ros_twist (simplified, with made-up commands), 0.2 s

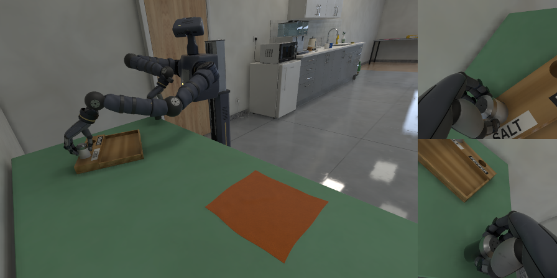R 353 70 91, 0 0 -100, 100 0 0, 35, tips 16 22 124, 21 72 125, 4 72 125, -12 67 122, -28 69 109. L 748 347 68, 1 0 -100, -98 17 -1, 35, tips 15 -21 124, 22 -71 126, 4 -70 125, -12 -64 122, -28 -66 109. Base. Camera 620 1287 444, -40 -81 -43, -88 47 -7

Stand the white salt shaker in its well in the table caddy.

right_twist: {linear: {x: 0.000, y: 0.000, z: 0.000}, angular: {x: 0.00, y: 0.00, z: 0.00}}
right_gripper: {position: 0.020}
right_thumb: {thumb_x: 0.000, thumb_y: 0.000, thumb_z: 0.000}
right_index: {index_x: 0.000, index_y: 0.000, index_z: 0.000}
right_middle: {middle_x: 0.000, middle_y: 0.000, middle_z: 0.000}
right_ring: {ring_x: 0.000, ring_y: 0.000, ring_z: 0.000}
right_little: {little_x: 0.000, little_y: 0.000, little_z: 0.000}
left_twist: {linear: {x: 0.000, y: 0.000, z: 0.000}, angular: {x: 0.00, y: 0.00, z: 0.00}}
left_gripper: {position: 0.020}
left_thumb: {thumb_x: -0.002, thumb_y: 0.022, thumb_z: 0.005}
left_index: {index_x: -0.001, index_y: -0.014, index_z: 0.004}
left_middle: {middle_x: 0.002, middle_y: -0.007, middle_z: 0.002}
left_ring: {ring_x: 0.000, ring_y: 0.000, ring_z: 0.000}
left_little: {little_x: 0.000, little_y: 0.000, little_z: 0.000}
cmd_vel: {linear: {x: 0.000, y: 0.000}, angular: {z: 0.00}}
